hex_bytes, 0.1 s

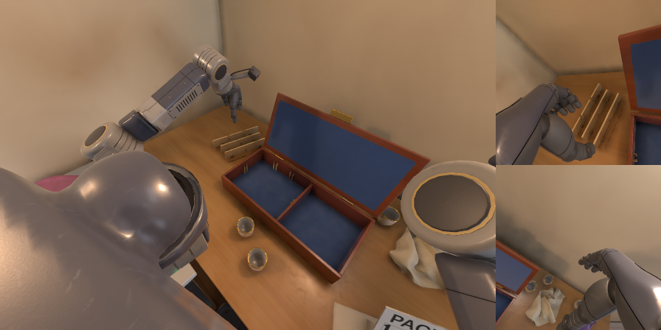R 431 119 231, 0 100 0, 71 0 70, 96, tips 15 -12 123, 21 106 124, 4 106 125, -13 107 122, -28 104 102. L -41 384 610, 10 99 0, -12 1 -99, 62, tips 15 -8 125, 21 -85 126, 4 -85 125, -12 -86 122, -28 -88 109. Base. Head 45 47. Camera 1430, 0 74 68, 100 0 0

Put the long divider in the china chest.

8008008008008008000008008008008008008008008008008008008008008008007F57D48318048017C65A87FE7EF8008008008008008008008018148007FF815807800800800800800
